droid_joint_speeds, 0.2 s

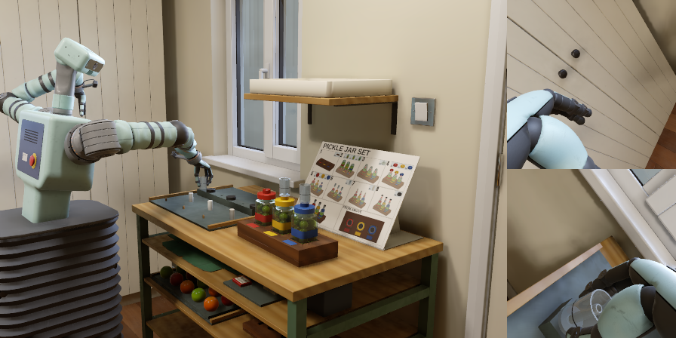R joints 101 11 -94 51 -131 64 -129, 649 81 57, 0 -1 -100, 99 11 0, 27, tips 13 19 105, 21 58 106, 5 58 106. L joints 125 127 -77 132 -161 155 -160, 305 469 346, 0 -1 -100, -41 -91 1, 81, tips 13 10 103, 18 -89 104, 3 -90 105. Torso joints 199. Base. Camera -505 -1668 525, 62 76 -19, 77 -63 -1

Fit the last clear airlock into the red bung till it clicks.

[0.00, 0.00, 0.00, 0.00, 0.00, 0.00, 0.00, 0.88, 0.014, 0.099, -0.033, -0.004, -0.045, -0.012, -0.005, -0.048, -0.013, 0.00, 0.00, 0.00, 0.00, 0.00, 0.00, 0.00, 0.00, 0.000, 0.000, 0.000, 0.000, 0.000, 0.000, 0.000, 0.000, 0.000, 0.000, 0.000, 0.000, 0.00]
